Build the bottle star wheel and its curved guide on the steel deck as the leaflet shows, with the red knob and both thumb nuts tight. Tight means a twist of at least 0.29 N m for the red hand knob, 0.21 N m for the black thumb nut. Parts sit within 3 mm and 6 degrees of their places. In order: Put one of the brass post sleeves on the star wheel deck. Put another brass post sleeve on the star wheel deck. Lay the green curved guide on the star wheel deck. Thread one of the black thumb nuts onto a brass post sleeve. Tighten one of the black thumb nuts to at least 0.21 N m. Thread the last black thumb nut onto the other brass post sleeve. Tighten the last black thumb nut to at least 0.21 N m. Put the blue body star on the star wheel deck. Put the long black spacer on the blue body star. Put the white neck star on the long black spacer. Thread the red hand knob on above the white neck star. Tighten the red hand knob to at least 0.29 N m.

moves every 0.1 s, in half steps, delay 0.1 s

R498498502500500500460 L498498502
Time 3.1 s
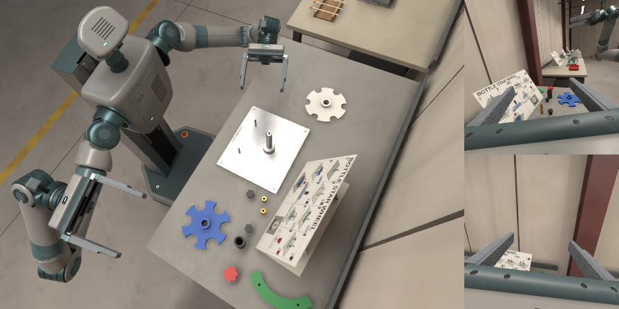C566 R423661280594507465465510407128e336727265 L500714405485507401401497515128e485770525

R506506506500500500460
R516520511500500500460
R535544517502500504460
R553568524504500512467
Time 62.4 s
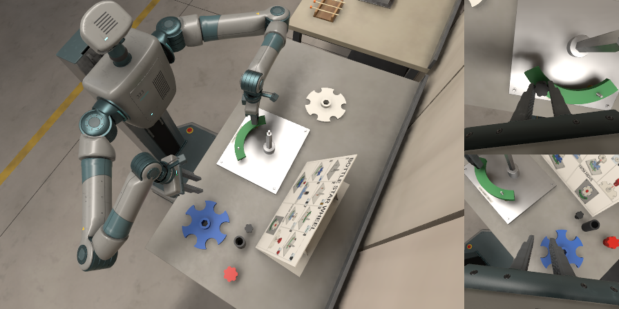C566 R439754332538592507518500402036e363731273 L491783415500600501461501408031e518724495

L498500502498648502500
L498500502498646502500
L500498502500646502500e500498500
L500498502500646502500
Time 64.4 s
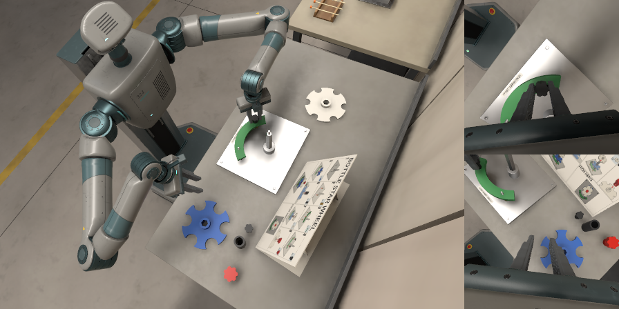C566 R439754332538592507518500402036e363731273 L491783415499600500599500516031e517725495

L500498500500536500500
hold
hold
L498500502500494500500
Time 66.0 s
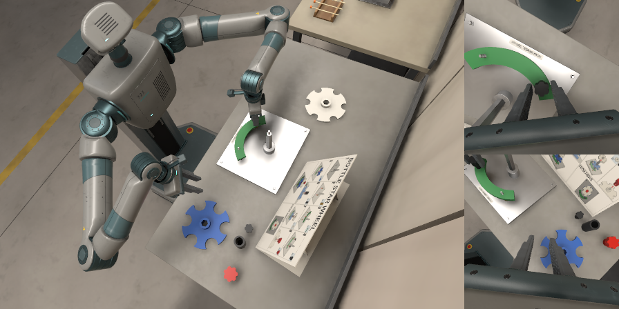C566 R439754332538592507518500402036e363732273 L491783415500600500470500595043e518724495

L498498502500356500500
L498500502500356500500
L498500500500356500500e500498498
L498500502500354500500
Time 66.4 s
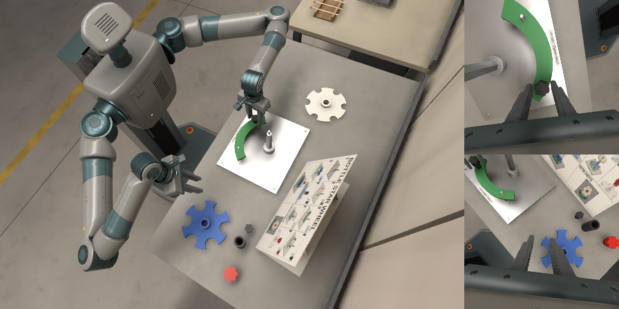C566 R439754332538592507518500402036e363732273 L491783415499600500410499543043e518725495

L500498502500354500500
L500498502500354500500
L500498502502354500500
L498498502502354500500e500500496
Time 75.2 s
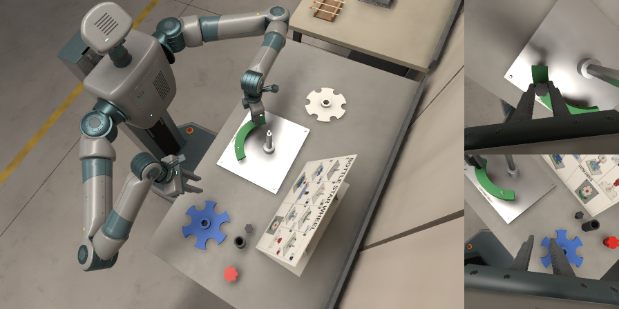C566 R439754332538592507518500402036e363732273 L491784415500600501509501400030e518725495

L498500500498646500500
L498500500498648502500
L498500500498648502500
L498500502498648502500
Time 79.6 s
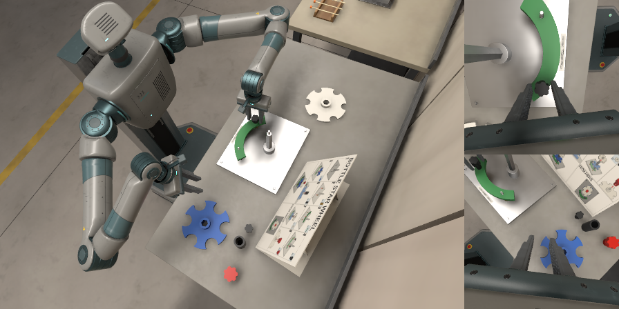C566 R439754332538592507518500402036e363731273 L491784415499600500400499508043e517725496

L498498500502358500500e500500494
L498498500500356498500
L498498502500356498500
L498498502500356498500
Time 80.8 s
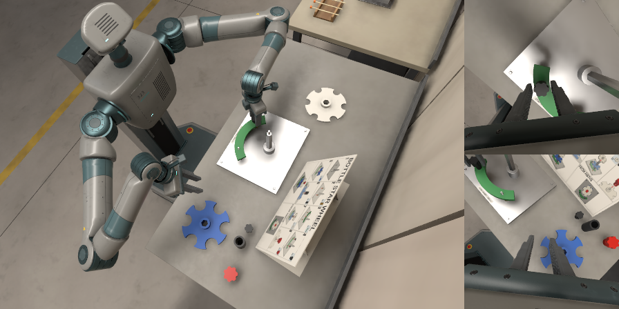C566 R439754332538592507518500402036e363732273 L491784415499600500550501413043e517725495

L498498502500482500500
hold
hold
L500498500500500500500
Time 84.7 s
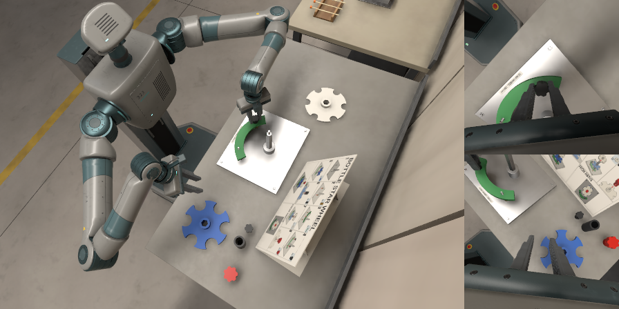C566 R439754332538592507518500402036e364732273 L491784415500600500592500539030e518725495

hold
hold
hold
L500498500500504500519
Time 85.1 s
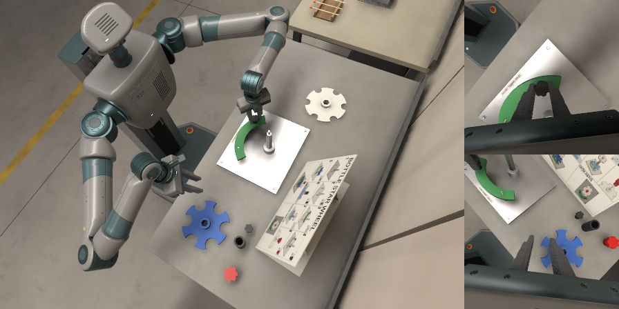C566 R439754332538592507518500402036e364732273 L491784415500600501593500537030e518725495

hold
hold
hold
hold
hold
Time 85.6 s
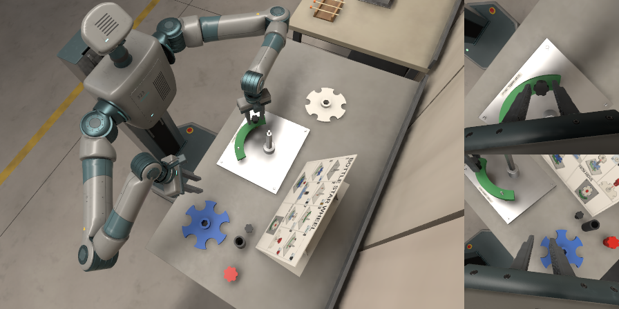C566 R439754332538592507518500402036e363732273 L491784415500600501594500535049e518725495

hold
R510508492500500502522 L498480502
R525520481500500504500 L502460502500496500500
R547536465498502510500 L516440507500476496500e502456506
R566548450498502514500e540524509 L536436511500452494500
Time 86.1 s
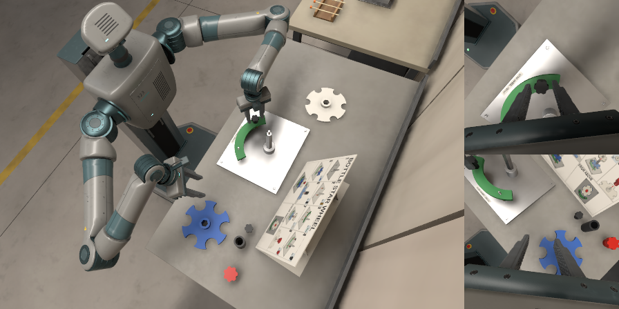C566 R442757330535593507518500402058e365734273 L492779415500600501592500538049e518722495

R580558439495502520500e548506508 L558450516498428492500
R588562431495504524500e564502512 L575468520498414490500
R594562427495504526500e576490514 L581484521496406488500
R597560423493504526500e582486517 L581494521494406488500
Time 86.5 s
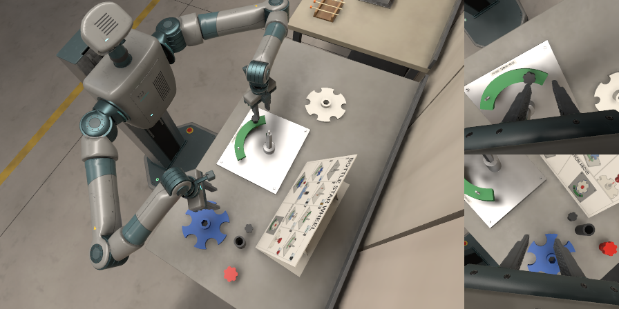C566 R456767319523597505517501401058e374735275 L503773418505600501567496575049e517716500

R599556423493504526500e593484523 L577498521492404488500
R595554423493504524500e595482527 L575500520492404488500
R586552431493504522500e587476527 L571502520490404488500
R576552438493504518500e579484529 L569502518490406486500
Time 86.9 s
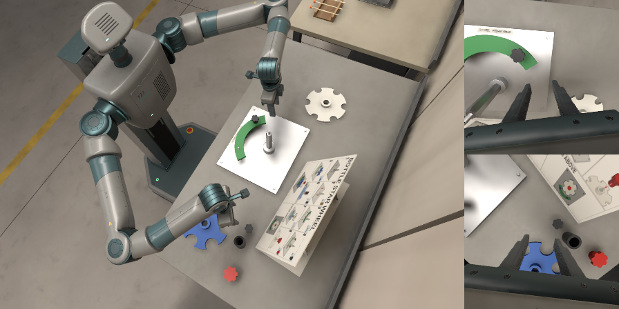C566 R472776306508600503514502401058e389731279 L516773421511599501517497598049e516716504

R558550452494504512500e565496526 L565502518488406486500
R541548467496502508500e547506522 L566502516486406486500
R523542481496502506500e533514517 L564502516484406485500
R512532490e520510511 L564502516482406487500
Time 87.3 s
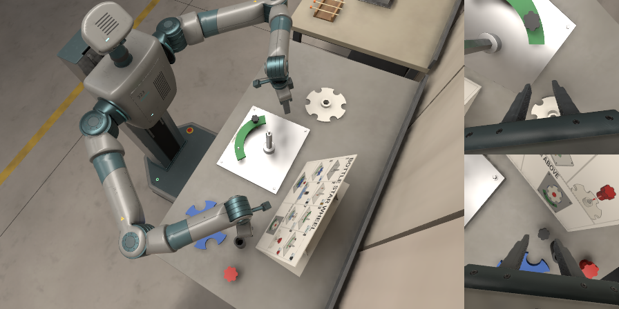C566 R480785300501600501513501401058e397731282 L527774423518598502464504593049e516716507

R504520496498500502500e510508506 L562502516480406487500
Re506506504 L564502516480406485500
L562500516478406485500
L562500516476408485500
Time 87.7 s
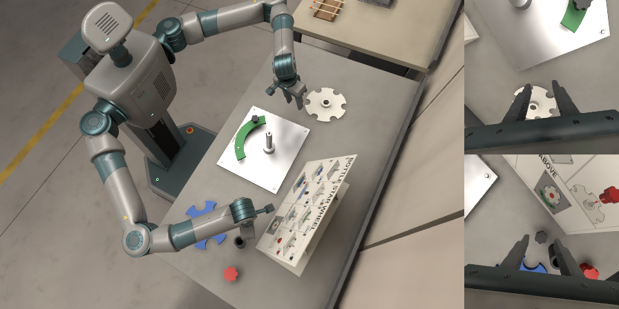C566 R481787299500600500513500401058e398732283 L538774426523597503422517561049e515718509

L562500516474408485500
L564500516474408485500
L564500516472408485500
L564498516470408485500
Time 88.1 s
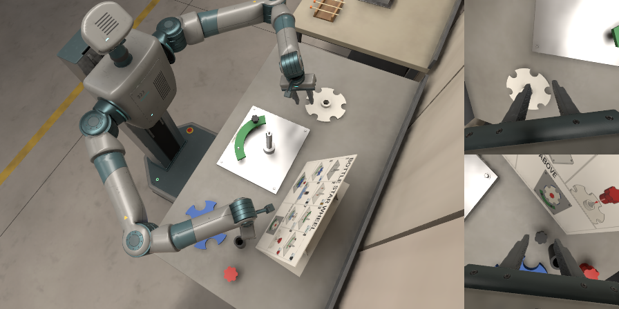C566 R481787299500600500513500401058e398732283 L548775429530595503405529510049e515720510

L564498516470410485500
L566498516468410485500
L566498516466410485500
L568498516466412485500
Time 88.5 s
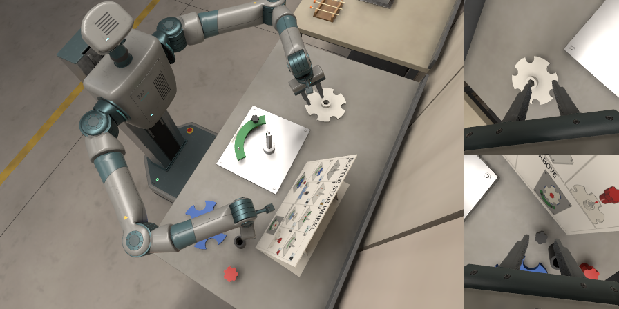C566 R481787299500600500513500401058e398732283 L559775431535593503416533457049e515723511

L569496518464412485500
L572494516462412485500
L573496518463414483500
L575494518463416483500
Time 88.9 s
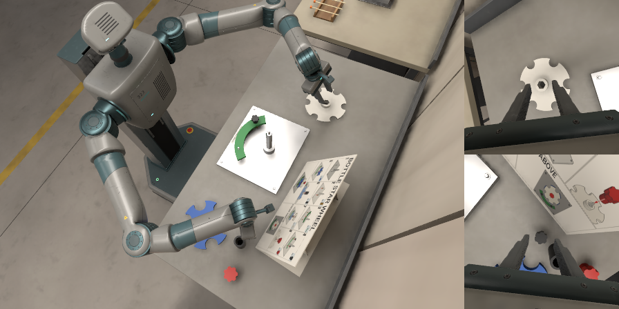C566 R481787299500600500513500401058e398732283 L573774434542591504457523413049e514727511

L575494518462422485500
L571494518464430487500
L563494518470440489500
L556496516476452489500
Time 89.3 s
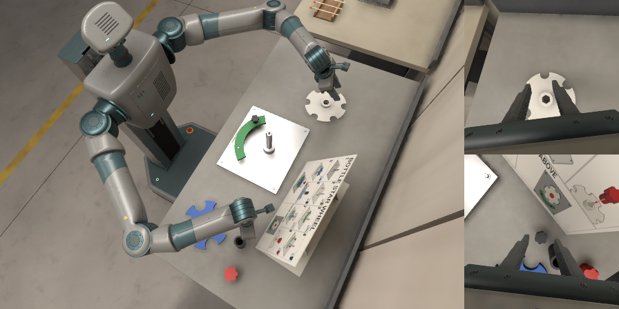C566 R481787299500600500513500401058e398732283 L584774437546589504492509401049e515729509

L542496511482464491500
L530496507486476494500
hold
L506496502
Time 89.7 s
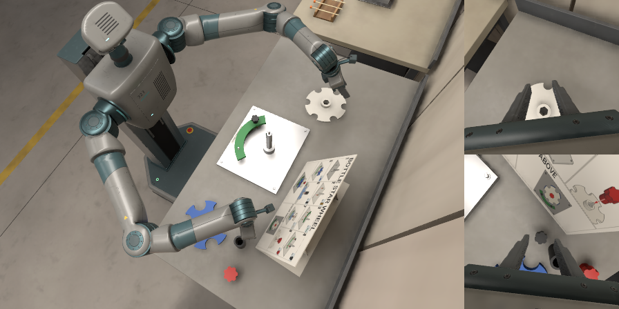C566 R481787299500600500513500401058e398732283 L590774438548587504509500400049e515730508

hold
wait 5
L496496498
hold
hold
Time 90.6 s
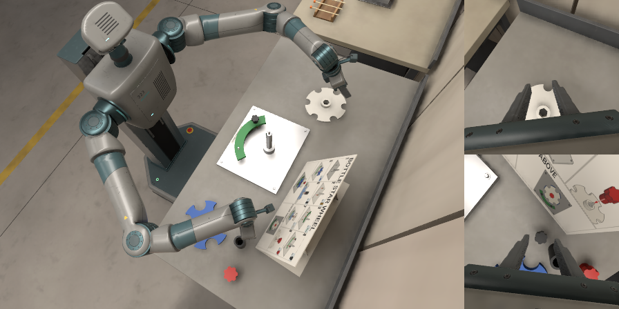C566 R481787299500600500513500401058e398732283 L590773438549587504509499400049e515730508

hold
hold
R498516502
R496534504500500498500
R496546504
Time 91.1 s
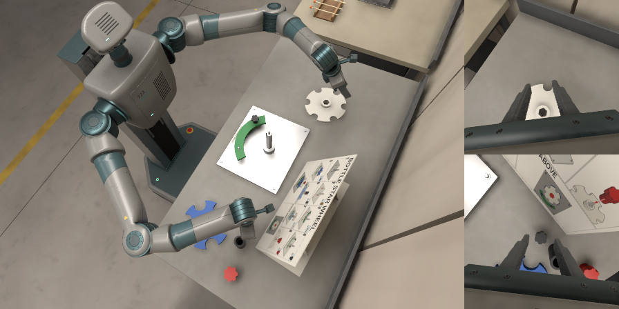C566 R481789299500600500513500401058e398733283 L590773438549587504509499400049e515730508

R496546502
R498538500
R498526500
R498514500
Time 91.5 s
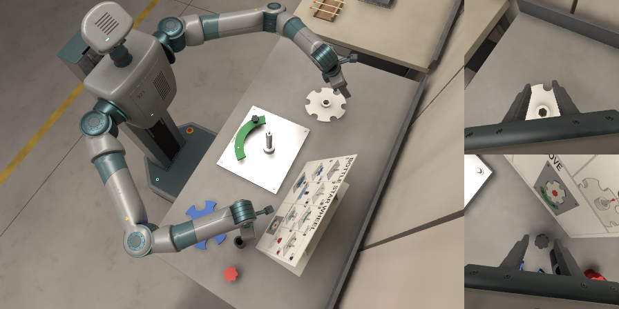C566 R481796299500600500513500401058e397737283 L590773438549587504509499400049e515730508

hold
hold
R498500500500500500460
R498498500500500500460
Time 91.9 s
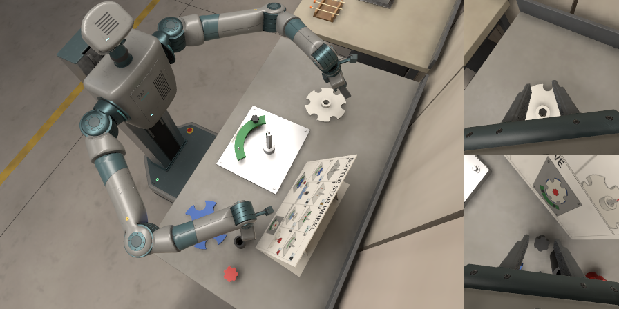C566 R481798299500600500513500401058e397737283 L590773438549587504509499400049e515730508

R498498500500500500460
R498498502500500500490
R498498502500500500490
R498498502500500500490
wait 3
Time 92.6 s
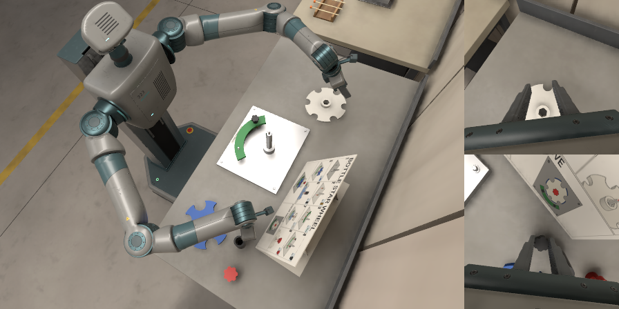C566 R481798300500600500513500401031e397737283 L590773438549587504509499400049e515730508

hold
R498480500
R498462504
R497438520500492500500
R495426542500484500500
R491432578500472500500 L498498502
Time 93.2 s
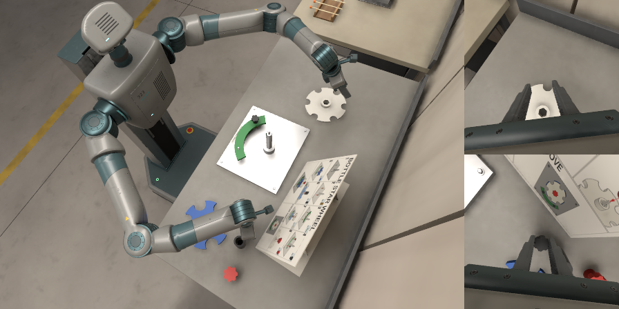C566 R481792301500600500515500401031e398734283 L590773438549587504509499400049e515730508

R487450606500464500500
R486468628500456500500e536478515
R484476636502450502500e543472519
R484480640502446502500e549472524
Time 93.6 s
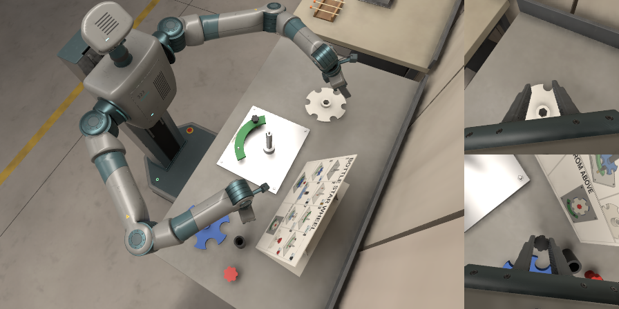C566 R479783321501600499538499408031e403730285 L590773438549587504509499400049e515730508

R484480640502444502500
R484478640502442500500
R484476638502442500500e565466540
R484472638502442500500e565458542
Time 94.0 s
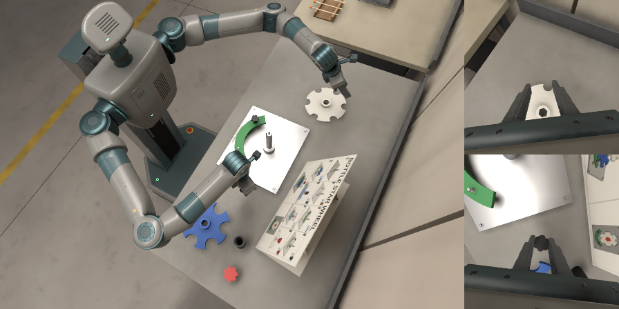C566 R477780341501600500563499422031e412726290 L590774438549587504509499400049e515731508

R484470636500444500500
R482470635502446502500
R484472632500450502500
R484478620502458500500
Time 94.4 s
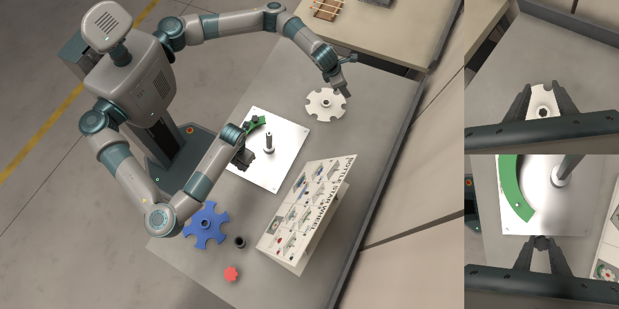C566 R475776363500600500584500446031e424720299 L590773438549587504509499400049e515730508

R487486606502466500500
R489506582502474500500
R492522558500480500500
R493530532
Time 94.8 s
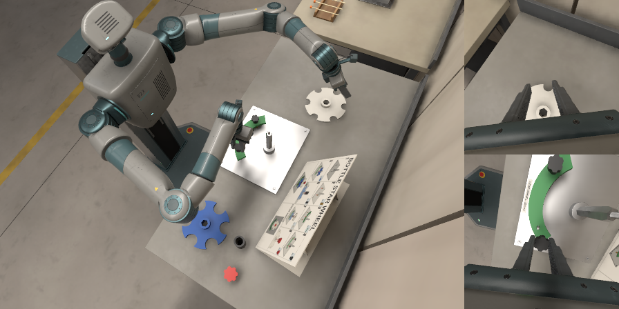C566 R473775380500600500593500463031e432720308 L590774438549587504509499400049e515730508

R496526514
R496518504
hold
hold
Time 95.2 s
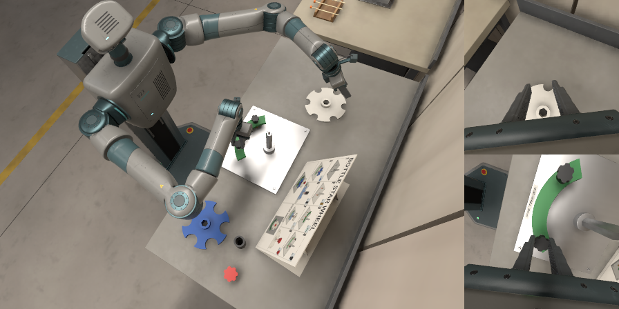C566 R473779383500600500594500467031e433723309 L590773438549587504509499400049e515730508

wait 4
R496496498
hold
hold
hold
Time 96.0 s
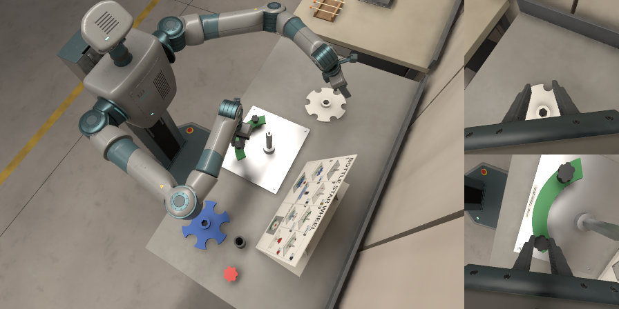C566 R473779383500600500594500466031e433723309 L590773438549587504509499400049e515730508

hold
R496502500
R496506502
R496508502
R496508502
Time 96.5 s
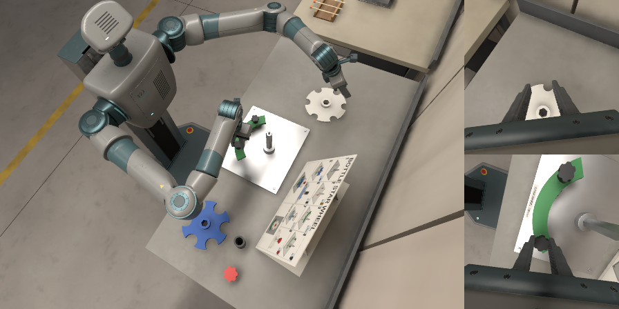C566 R472780383500600500594500466031e433723309 L590773438549587504509499400049e515730508

R496508500
R496508500
R498508500
R498508500
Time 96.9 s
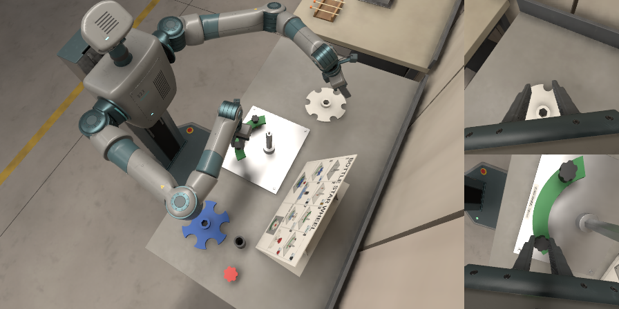C566 R472782383500600500594500466031e433724309 L590773438549587504509499400049e515730508

R498508500
R498508500
R498508500
R498506500
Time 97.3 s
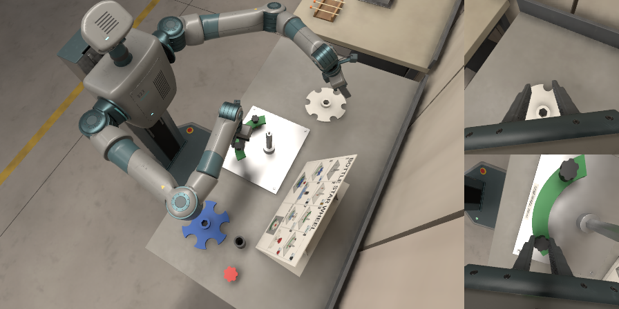C566 R472783383500600500594500466031e433725309 L590773438549587504509499400049e515730508

R498498500
hold
hold
hold
